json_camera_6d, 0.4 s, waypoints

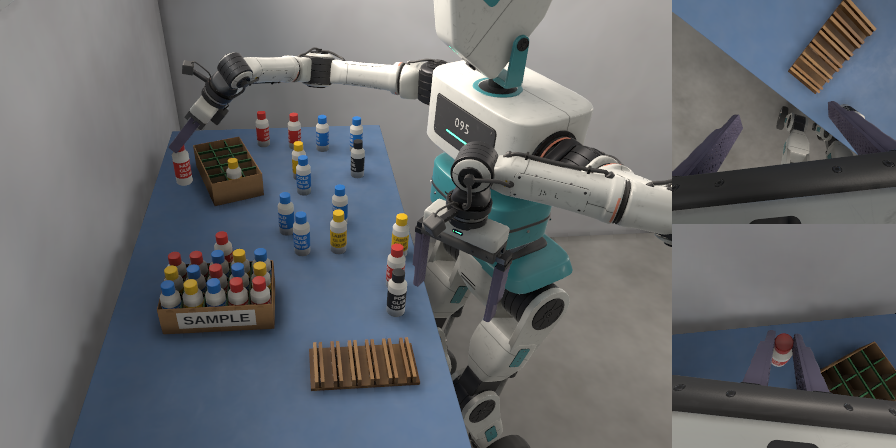R -386 -198 1432, -63 54 55, 19 -59 79, 26. L 205 123 1020, 0 80 60, -78 -38 50, 128. Base. Camera 919, 0 -80 -60
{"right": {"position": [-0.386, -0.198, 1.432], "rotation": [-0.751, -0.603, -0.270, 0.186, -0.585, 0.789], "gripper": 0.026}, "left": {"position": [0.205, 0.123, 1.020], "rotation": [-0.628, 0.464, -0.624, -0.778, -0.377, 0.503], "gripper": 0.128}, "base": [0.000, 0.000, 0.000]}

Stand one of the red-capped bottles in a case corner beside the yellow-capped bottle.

{"right": {"position": [-0.319, -0.263, 1.487], "rotation": [-0.755, -0.599, -0.268, 0.187, -0.587, 0.787], "gripper": 0.000}, "left": {"position": [0.205, 0.123, 1.020], "rotation": [-0.628, 0.464, -0.625, -0.778, -0.377, 0.503], "gripper": 0.128}, "base": [0.000, 0.000, 0.000]}
